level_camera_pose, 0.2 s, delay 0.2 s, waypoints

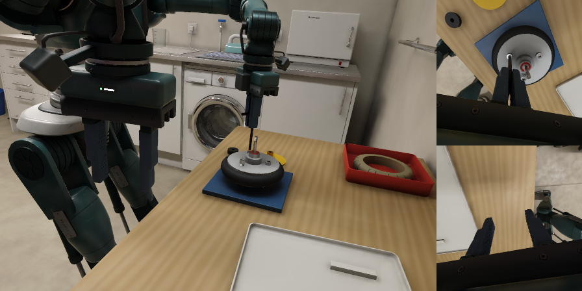R -101 178 322, -2 100 0, -98 -1 19, 49. L 92 220 686, 0 100 -1, 42 -1 -91, 5. Base. Camera 371, 2 38 92, 100 -6 0
R475545331498600500402499519049 L523555422500600499542499409005 B500500500

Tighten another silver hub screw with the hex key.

R475545331499600500402499519049 L523555421499600499580500441000
